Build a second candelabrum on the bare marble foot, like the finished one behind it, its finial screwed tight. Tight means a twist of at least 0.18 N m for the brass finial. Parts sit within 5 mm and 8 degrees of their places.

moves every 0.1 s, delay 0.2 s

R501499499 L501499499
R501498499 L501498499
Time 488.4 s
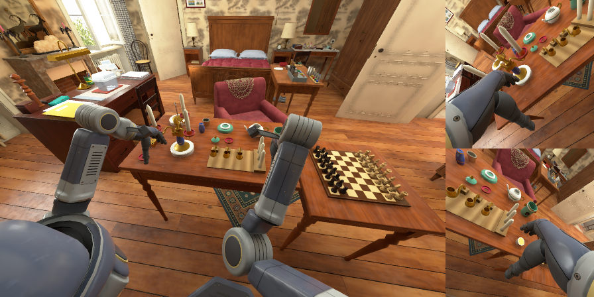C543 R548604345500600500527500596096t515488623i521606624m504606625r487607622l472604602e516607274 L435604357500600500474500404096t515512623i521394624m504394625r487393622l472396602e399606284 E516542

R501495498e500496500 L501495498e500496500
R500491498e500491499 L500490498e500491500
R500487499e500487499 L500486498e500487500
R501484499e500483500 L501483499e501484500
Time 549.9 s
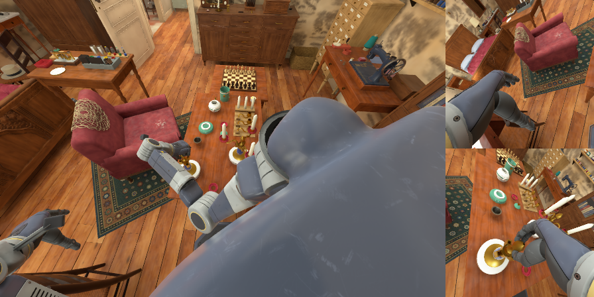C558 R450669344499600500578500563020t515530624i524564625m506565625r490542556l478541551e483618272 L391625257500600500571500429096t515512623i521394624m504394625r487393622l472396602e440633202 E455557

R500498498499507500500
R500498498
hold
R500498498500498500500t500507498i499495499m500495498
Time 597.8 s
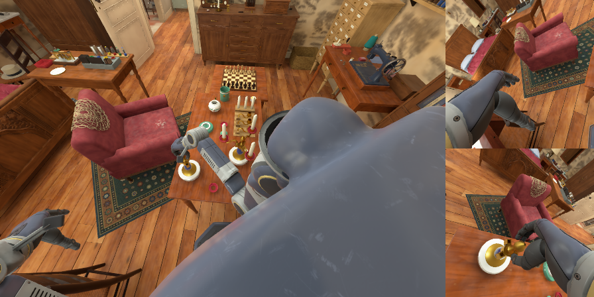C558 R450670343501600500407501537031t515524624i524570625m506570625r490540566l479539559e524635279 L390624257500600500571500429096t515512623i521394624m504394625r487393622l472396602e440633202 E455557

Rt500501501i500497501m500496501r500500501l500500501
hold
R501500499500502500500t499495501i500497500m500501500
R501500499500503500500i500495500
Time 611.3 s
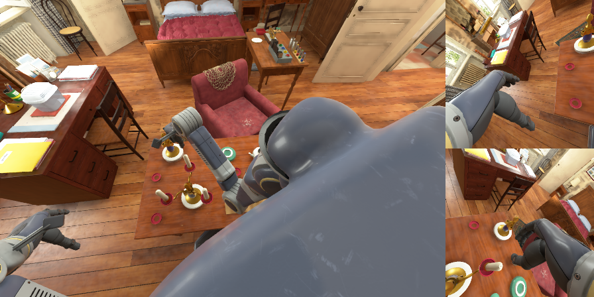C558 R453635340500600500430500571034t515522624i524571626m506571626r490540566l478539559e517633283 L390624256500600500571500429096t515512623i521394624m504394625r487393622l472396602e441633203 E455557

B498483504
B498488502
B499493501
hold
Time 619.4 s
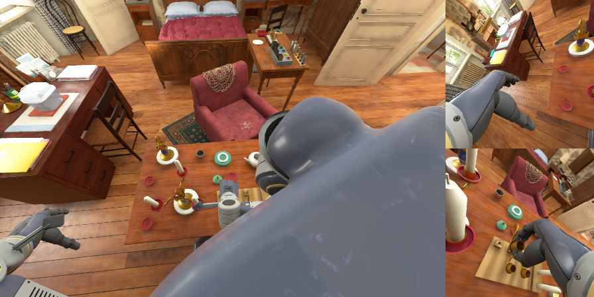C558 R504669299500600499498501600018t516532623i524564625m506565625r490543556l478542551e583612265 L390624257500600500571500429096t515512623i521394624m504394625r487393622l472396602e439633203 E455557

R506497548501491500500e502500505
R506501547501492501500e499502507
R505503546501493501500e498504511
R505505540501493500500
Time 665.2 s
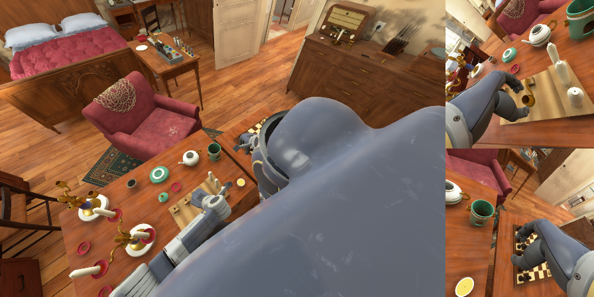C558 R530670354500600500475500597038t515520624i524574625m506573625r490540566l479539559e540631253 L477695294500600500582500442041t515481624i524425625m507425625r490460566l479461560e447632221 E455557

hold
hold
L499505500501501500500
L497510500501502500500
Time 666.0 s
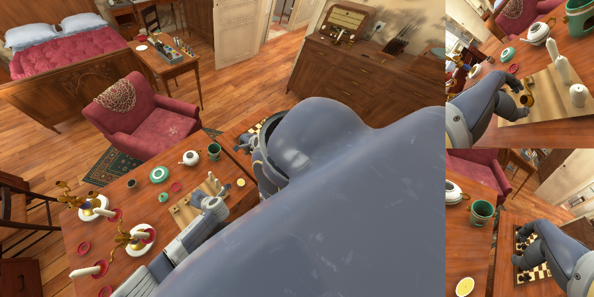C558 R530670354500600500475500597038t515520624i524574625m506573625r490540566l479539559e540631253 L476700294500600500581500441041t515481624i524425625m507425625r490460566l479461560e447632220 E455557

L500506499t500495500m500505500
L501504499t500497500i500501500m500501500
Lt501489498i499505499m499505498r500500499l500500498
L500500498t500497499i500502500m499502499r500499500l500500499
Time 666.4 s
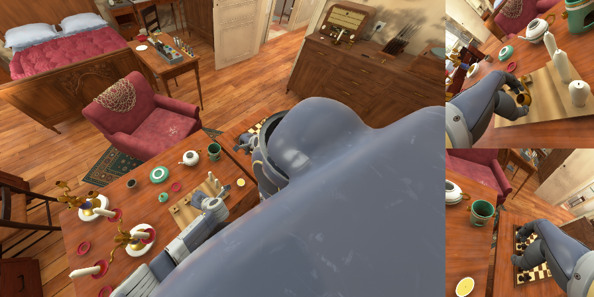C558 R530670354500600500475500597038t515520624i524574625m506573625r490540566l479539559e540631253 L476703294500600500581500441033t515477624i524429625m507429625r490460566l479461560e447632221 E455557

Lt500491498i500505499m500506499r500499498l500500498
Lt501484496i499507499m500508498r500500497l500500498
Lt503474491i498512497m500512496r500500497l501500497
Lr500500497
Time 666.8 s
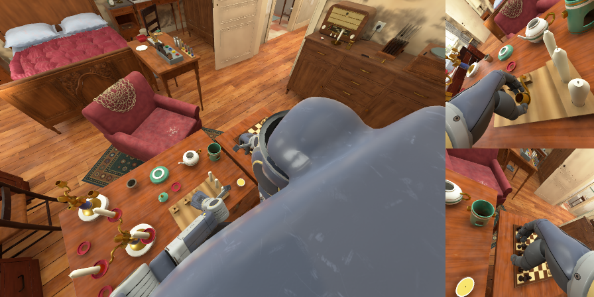C558 R530670354500600500475500597038t515520624i524574625m506573625r490540566l479539559e540631254 L476703294500600500581500441021t515470623i523434624m506434624r490459564l479461557e447632221 E455557

Lt503475490i499512496m499513495r500500497l501499498
R499500499 Li499513496l500499498
Lr500500497l500500498
Ll500500498
hold
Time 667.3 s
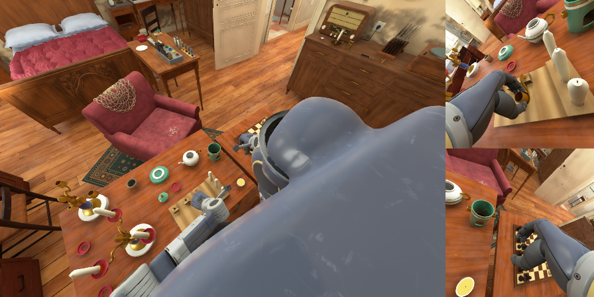C558 R530670354500600500475500597038t515520624i524574625m506573625r490540566l479539559e540631253 L476703294500600500581500441018t515469623i524436624m505436624r490460559l479460553e447632221 E455557

Lt503474490r500499498l500499499
L499497500
L499495500
L499493499t502475490r499499499l500499499
L499491499
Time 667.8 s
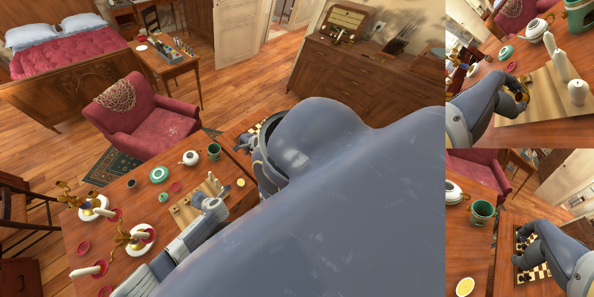C558 R530670354500600500475500597038t515520624i524574625m506573625r490540566l479539559e540631253 L476702294500600500581500441018t515468623i524435624m505435624r490459557l479459552e447632221 E455557

L500487499
L501485498m500513495r500499499
L501484498
L500486499
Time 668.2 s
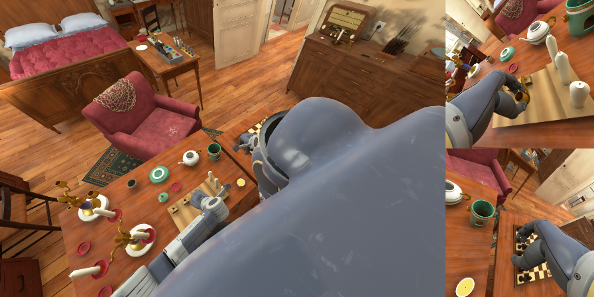C558 R530670354500600500475500597038t515520624i524574625m506573625r490540566l479539559e540631253 L476698294500600500581500441018t515468623i524435625m505435624r490458556l478459551e447632219 E455557

L500489499
L500492499
L500495499
hold
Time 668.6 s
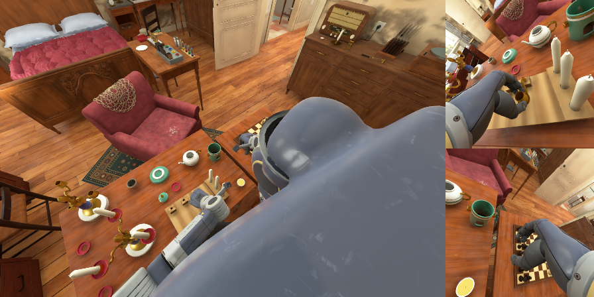C558 R530670354500600500475500597038t515520624i524574625m506573625r490540566l479539559e540631253 L476694294500600500581500441018t515468623i524435625m505435625r490457556l478459551e447632219 E455557

hold
hold
Lm500514494r500499500
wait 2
L500502499e497499503
L500506499
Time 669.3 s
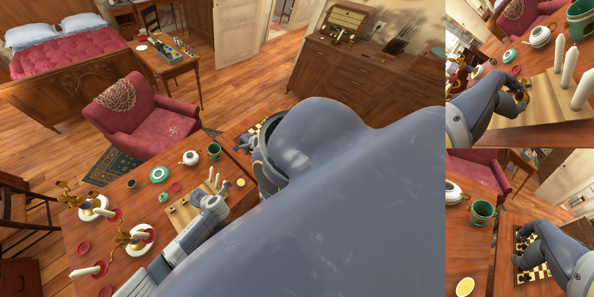C558 R530670354500600500475500597038t515520624i524574625m506573625r490540566l479539559e540631253 L476693294500600500581500441018t515468623i524435625m505435625r490457556l478459551e447632219 E455557

L499508500501500500500
L500509499
L500509499
L500508499
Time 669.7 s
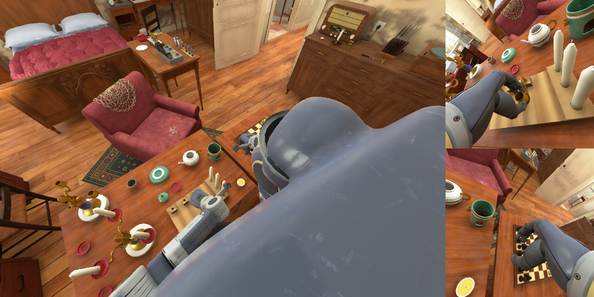C558 R530670354500600500475500597038t515520624i524574625m506573625r490540566l479539559e540631253 L476698294500600501581500441018t515468623i524435625m505435625r490457556l478459551e446632220 E455557

L500507499
L500506499
L500505499
L500503499
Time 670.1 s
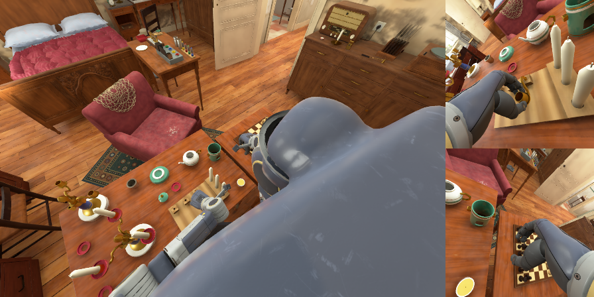C558 R530670354500600500475500597038t515520624i524574625m506573625r490540566l479539559e540631253 L476702295500600501581500441018t515468623i524436624m505435625r490457556l478459551e446632221 E455557

L500502498
hold
hold
L500498499
hold
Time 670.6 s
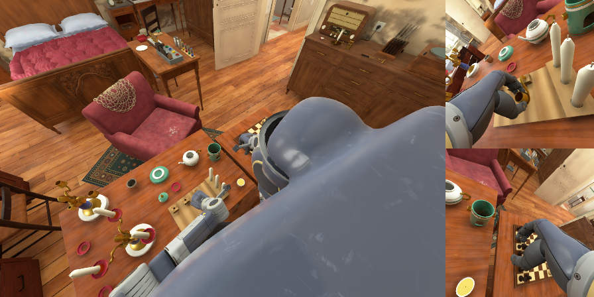C558 R530670354500600500475500597038t515520624i524574625m506573625r490540566l479539559e540631253 L476702295500600501581501441018t515468623i524436624m505436624r490457556l478459551e446632221 E455557

hold
hold
L500501499t502478492i498511497m500513495
Lt501490497i499505499m500506498
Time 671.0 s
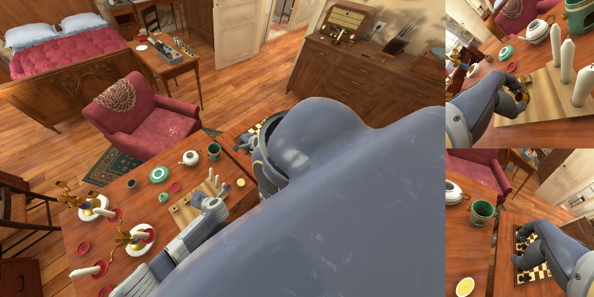C558 R530670354500600500475500597038t515520624i524574625m506573625r490540566l479539559e540631253 L476702295500600501581501441018t515468623i524436624m505436625r490457556l478459551e447632221 E455557

Lt500501500i500499500m500499500
Lt500501500i500498500m500498500
Lt500502500i500497500m500497500
Lt500502500i500496500m500496500
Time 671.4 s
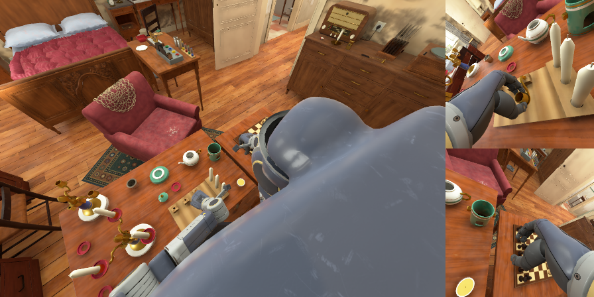C558 R530670354500600500475500597038t515520624i524574625m506573625r490540566l479539559e540631253 L476702295500600501581500441022t515471624i524434624m505434625r490457556l478459551e447632222 E455557

Lt500509500i500492500m500493500r500501502l500501502
Lt501510500i500495500m501494500r500502506l501503503
Lt500507501i500496501r500501504l501502505
Lt500502501r500503504
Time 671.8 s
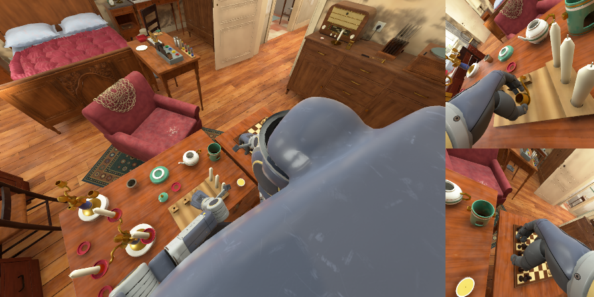C558 R530670354500600500475500597038t515520624i524574625m506573625r490540566l479539559e540631253 L476702295500600501581500441036t515479624i524427624m505428625r490458559l478460553e447632222 E455557

Lr500502504l500500502
Ll500500502
hold
Lr500500502l500500502
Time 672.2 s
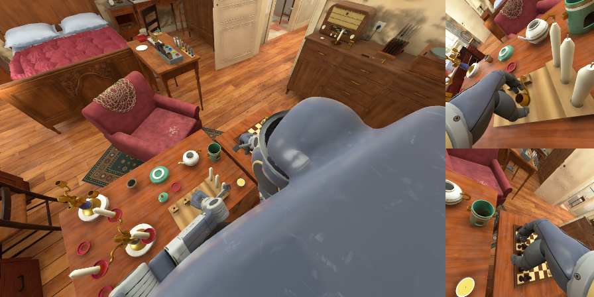C558 R530670354500600500475500597038t515520624i524574625m506573625r490540566l479539559e540631253 L476702295500600501581500441040t515481625i524426625m506426625r490461564l478461557e447632222 E455557

Lr500499501
Lr500499501l501500502
L500495498
L500488498
L500482498
L500479498499500500500
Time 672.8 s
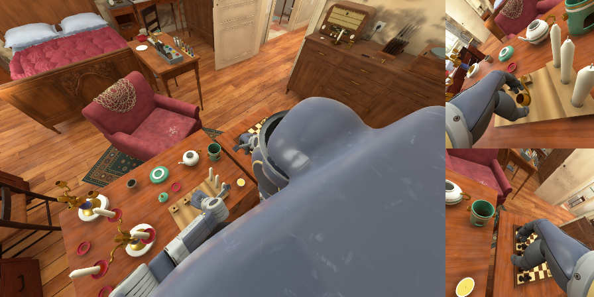C558 R530670354500600500475500597038t515520624i524574625m506573625r490540566l479539559e540631253 L476700295500600501581500441040t515481625i524426625m506426625r490460566l479461560e446632221 E455557

L500485498
L500496499
L500501499
hold
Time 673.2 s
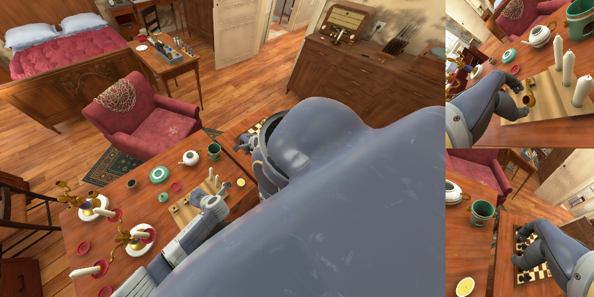C558 R530670354500600500475500597038t515520624i524574625m506573625r490540566l479539559e540631253 L476694294500600500581500441040t515481625i524426625m506426625r490460566l479461560e446632220 E455557

hold
L500500498
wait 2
L499505499500501500500
L498510499500502500500
L499512499
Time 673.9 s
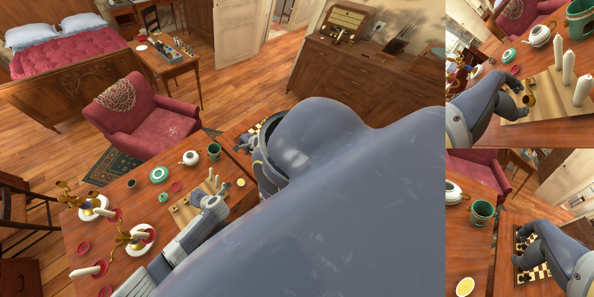C558 R530670354500600500475500597038t515520624i524574625m506573625r490540566l479539559e540631253 L476695294500600500581500441040t515481625i524426625m506426625r490460566l479461560e446632219 E455557

L499512499
L500510499
L500508499t500495500i500504500m500503501
L500505499t500494499i500502500m500501500
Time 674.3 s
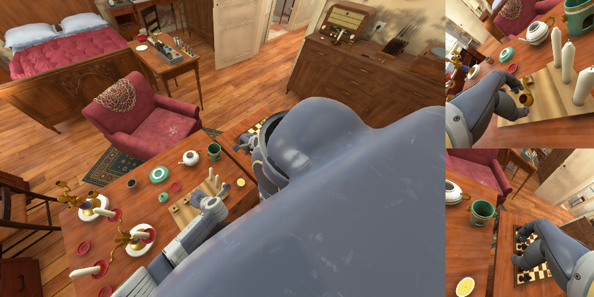C558 R530670354500600500475500597038t515520624i524574625m506573625r490540566l479539559e540631253 L475700294500600500580500440040t515481625i524426625m506426625r490460566l479461560e446632220 E455557

L500503499t501485497i499507499m500506499r500500498l500500498
Lt500497499i500502499m500502499r499500500l500500499
L500500499t501492498i500505499m500505499r500500498l500500499
Lt500505501i500502501m500502501r500500501l500500501
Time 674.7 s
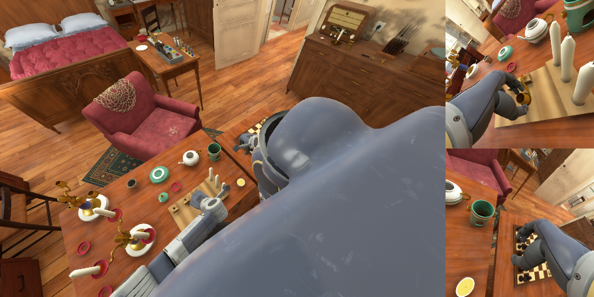C558 R530670354500600500475500597038t515520624i524574625m506573625r490540566l479539559e540631253 L476703294500600500580500440026t515472623i523431625m506430625r490460565l479461559e447632220 E455557

Li500502501m500503501
Li500503501m500503501
Li500505500m500505500
Li500506500m500505500
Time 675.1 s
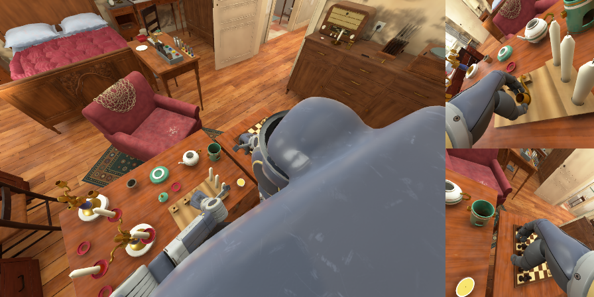C558 R530670354500600500475500597038t515520624i524574625m506573625r490540566l479539559e540631253 L475703294500600500580500440027t515476624i523434626m506433625r490460566l479461559e446632220 E455557

Li500506500m500505500
Li500501499m500505500
Lt500495500i500504499m500502499
Lt501485497i499508497m500505497r500500498l500500498
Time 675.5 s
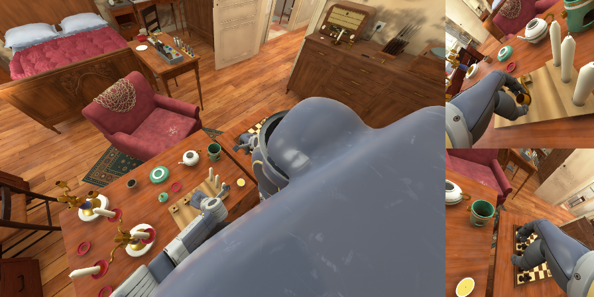C558 R530670354500600500475500597038t515520624i524574625m506573625r490540566l479539559e540631253 L475703295500600500580500440023t515477624i524438626m506439626r490460566l479461559e447632220 E455557

Lt502475492i498513495m500510494r500500497l501500497
Lt503474491i497514495m500512494r500500497
Lt502480493i497513495m499510495r500500497l501499497
Lt502482495i498512496m499510496r500500497
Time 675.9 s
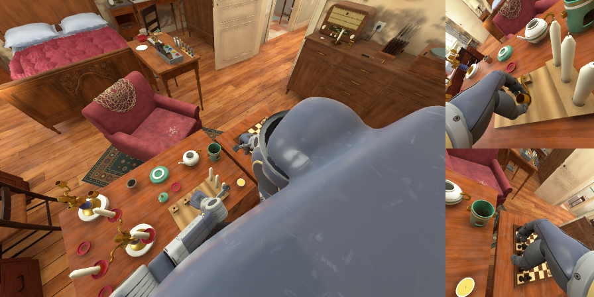C558 R530670354500600500475500597038t515520624i524574625m506573625r490540566l479539559e540631253 L475703294500600500580500440018t515472624i524439625m506439625r490460564l479461557e447632220 E455557

Lt502481494i498513496r500500497l500500498
Lt502482494i498512496m500509496r500500497l500500498
Lt502481494l500500498
L500497499r500499497l500499498
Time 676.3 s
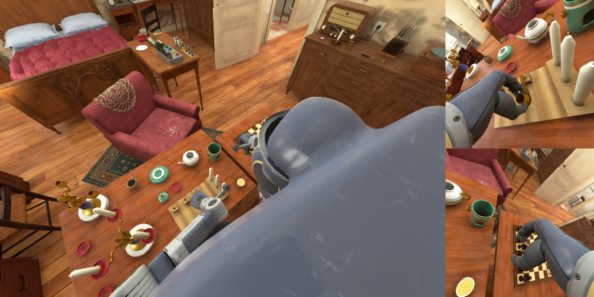C558 R530670354500600500475500597038t515520624i524574625m506573625r490540566l479539559e540631253 L476703294500600500580500440018t515473624i525439626m506440625r490460560l479460554e447632220 E455557

L500495499
L500492498
L500490498r499499499l500499499
L500488499
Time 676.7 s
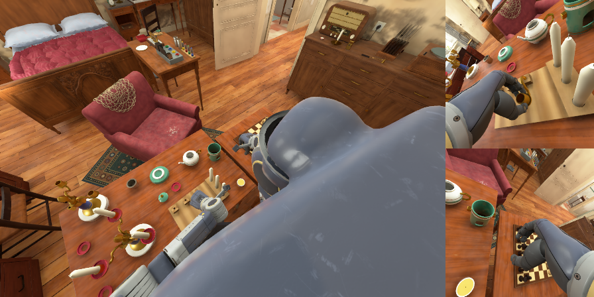C558 R530670354500600500475500597038t515520624i524574625m506573625r490540566l479539559e540631253 L476702294500600500580500440018t515473624i524439626m506440625r490459557l479459552e446632220 E455557

L500487499t502480494i497513496r500499499l500499499
L500488498t502477492i497514495m500511495r500498499
L500489499t503474491i497516494m500512495
L500491499t503472490i497516493m500513494
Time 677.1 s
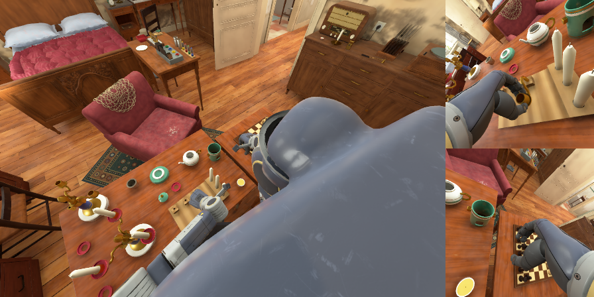C558 R530670354500600500475500597038t515520624i524574625m506573625r490540566l479539559e540631253 L476697294500600500580500440018t515473624i524439626m506440625r490458556l478458551e446633218 E455557

L500493499
hold
hold
hold
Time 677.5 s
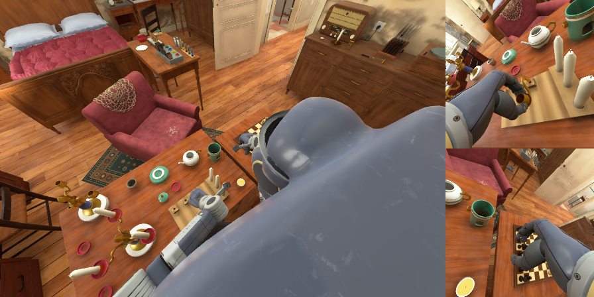C558 R530670354500600500475500597038t515520624i524574625m506573625r490540566l479539559e540631253 L476693294500600500580500440018t514473624i524440625m507440625r490457556l478458551e446633218 E455557

hold
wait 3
L500495499501502501500t505472490
L500491499501505501500
L501488498500507500500
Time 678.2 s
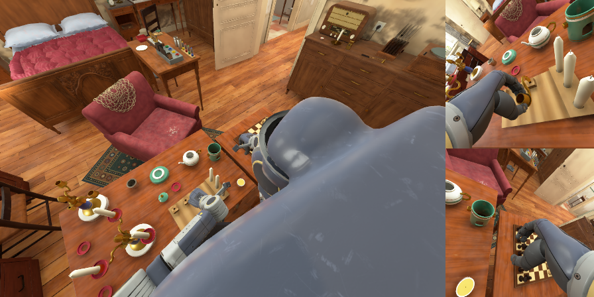C558 R530670354500600500475500597038t515520624i524574625m506573625r490540566l479539559e540631253 L475693294500600500579500439018t514473624i524440625m507440625r490457556l478458551e446633218 E455557

L500484498500509500500
L500479498500512500500
L500475499500514500500e500502483
L500472499500516500500e502502482
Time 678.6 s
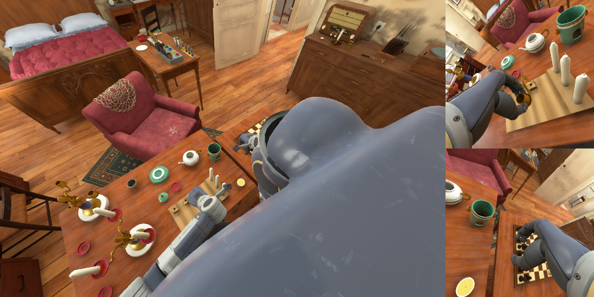C558 R530670354500600500475500597038t515520624i524574625m506573625r490540566l479539559e540631253 L476686294500600500569500428018t515473624i524440625m507440625r490457556l478458551e446634212 E455557

L501470499501518500500
L500469499501518500500
L500469499500518500500
L500469499500518500500
